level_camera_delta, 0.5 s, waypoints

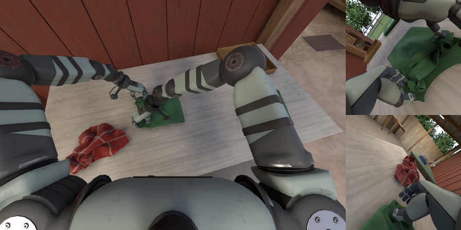R -147 581 255, -10 99 -5, -92 -11 -38, 29, tips 13 18 104, 18 60 105, 3 60 105, -11 61 102. L -178 579 409, -8 100 -1, -97 -8 -21, 28, tips 12 -19 105, 18 -60 106, 3 -60 105, -11 -60 102. Base. Head 0 62. Camera 1412, 0 88 47, 100 0 0

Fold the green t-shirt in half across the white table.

R475494494498507503506t500498501i500502500m500503500r500502500 L472496495500500502505t500503500i500497500m500498500r500498500
